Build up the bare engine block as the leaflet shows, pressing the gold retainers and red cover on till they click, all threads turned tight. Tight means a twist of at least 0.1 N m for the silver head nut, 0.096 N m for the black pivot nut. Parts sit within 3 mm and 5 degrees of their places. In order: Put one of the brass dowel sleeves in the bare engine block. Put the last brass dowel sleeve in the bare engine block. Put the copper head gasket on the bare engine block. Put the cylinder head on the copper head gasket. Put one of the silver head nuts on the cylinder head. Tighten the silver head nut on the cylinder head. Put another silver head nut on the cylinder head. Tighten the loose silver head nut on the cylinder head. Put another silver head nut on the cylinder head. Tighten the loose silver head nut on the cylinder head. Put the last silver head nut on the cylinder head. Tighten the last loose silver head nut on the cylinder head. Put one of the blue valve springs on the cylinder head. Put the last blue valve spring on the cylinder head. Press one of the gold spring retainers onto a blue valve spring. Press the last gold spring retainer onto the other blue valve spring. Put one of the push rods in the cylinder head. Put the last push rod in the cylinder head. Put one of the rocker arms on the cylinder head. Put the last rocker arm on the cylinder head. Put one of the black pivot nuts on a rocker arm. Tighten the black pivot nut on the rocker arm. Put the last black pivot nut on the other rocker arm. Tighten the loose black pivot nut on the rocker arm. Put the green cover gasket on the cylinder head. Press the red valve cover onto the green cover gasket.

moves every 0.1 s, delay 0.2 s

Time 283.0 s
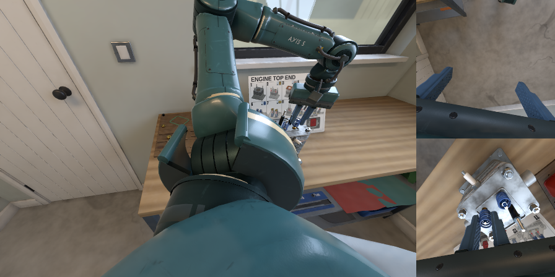C540 R579571354504599514407498536019e504498349 L386560239500600500479500402110e412511170 E423540

R500506500
R500505500
hold
hold
R500500500500500500510
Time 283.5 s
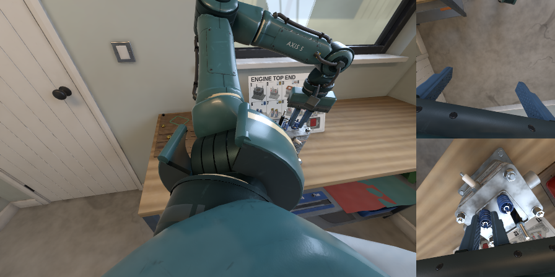C540 R579573354504599514407498536019e504498350 L386560239500600500479500402110e412511170 E423540

R500500500500500500509
hold
hold
hold
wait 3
R500490500
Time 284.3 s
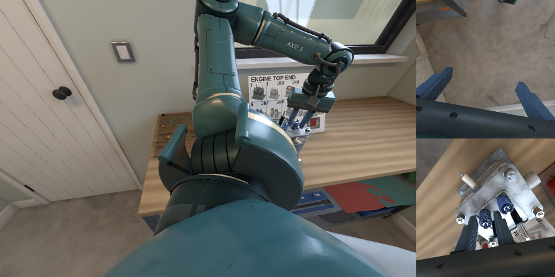C540 R579573354504599514407498536028e504498350 L386560239500600500479500402110e412511170 E423540

R500478500
R500465500
R497459500500500500506
R484465503500499500500
R468478507499497500500
